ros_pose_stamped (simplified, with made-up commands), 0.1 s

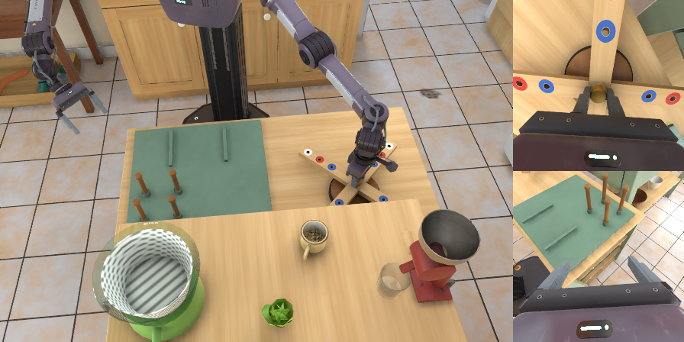R 528 -272 190, 31 63 -71, 92 -38 6, 110. L 513 636 85, 0 0 -100, 89 -45 0, 30. Camera 1347 530 1268, -55 -16 -82, -23 97 -3
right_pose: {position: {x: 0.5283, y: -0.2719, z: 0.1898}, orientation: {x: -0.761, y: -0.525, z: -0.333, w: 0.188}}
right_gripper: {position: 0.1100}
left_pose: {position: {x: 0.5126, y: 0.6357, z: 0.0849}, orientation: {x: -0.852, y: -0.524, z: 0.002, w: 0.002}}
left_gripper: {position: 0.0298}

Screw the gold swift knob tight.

right_pose: {position: {x: 0.5283, y: -0.2720, z: 0.1898}, orientation: {x: -0.761, y: -0.524, z: -0.334, w: 0.188}}
left_pose: {position: {x: 0.5130, y: 0.6352, z: 0.0856}, orientation: {x: -0.907, y: -0.422, z: 0.002, w: 0.002}}
left_gripper: {position: 0.0000}
